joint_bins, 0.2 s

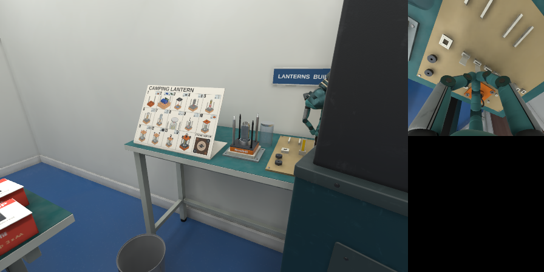R joints -28 17 82 39 -93 101, 403 245 105, -1 -3 -100, 37 -93 2, 0, tips 0 -7 152, 7 4 152, -7 4 152. Torso joints 824. Base. Camera -408 41 370, 66 66 -35, 70 -72 -2

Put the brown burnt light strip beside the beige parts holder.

128 128 125 128 131 126 0 128 128 128 128 128 128 128 128 128 128 128 128 128
